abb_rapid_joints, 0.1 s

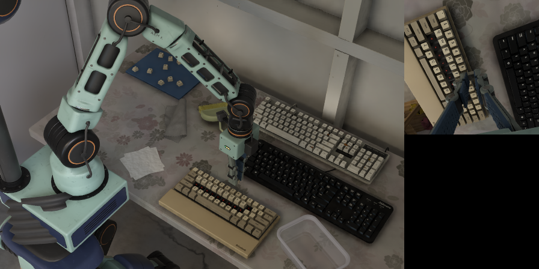R joints 17 26 -33 117 21 43 -149, 327 -297 74, 0 1 -100, 100 -8 0, 13. Torso joints 251. Base. Camera -599 -873 1332, 56 42 -71, 60 -80 0
MoveAbsJ [17.2,25.6,-33.4,117.1,20.9,43.5,-149.0], vmax, fine, tool0;
g_MoveTo 13.0;
Set_torso [251.4];
Set_base [0.0,0.0,0.0];

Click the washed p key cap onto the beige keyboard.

MoveAbsJ [25.4,28.3,-31.6,114.2,21.4,43.2,-158.3], vmax, fine, tool0;
g_MoveTo 0.0;
Set_base [-0.1,-0.2,0.0];
